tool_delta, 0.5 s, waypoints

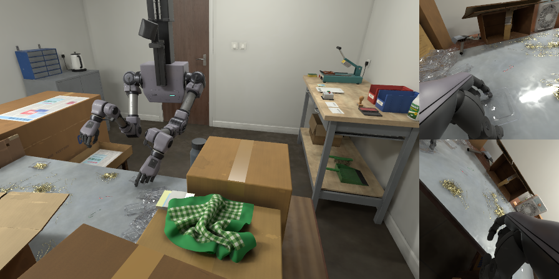R -658 606 1190, -24 97 4, -18 0 -98, 14, tips 16 26 108, 23 67 110, 5 44 75, -11 40 67, -27 38 60. L -330 681 961, -40 91 12, 18 -5 98, 38, tips 15 -11 124, 24 -83 126, 5 -44 70, -11 -40 63, -27 -38 57. Base. Camera 697, 0 43 90, 100 0 0

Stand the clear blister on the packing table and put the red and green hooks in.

R500500500500500500501t500500500i500500500m500500499r500501499l500500500 L496499508501500500502t501503500i500502500m500500500r500500501l500500500
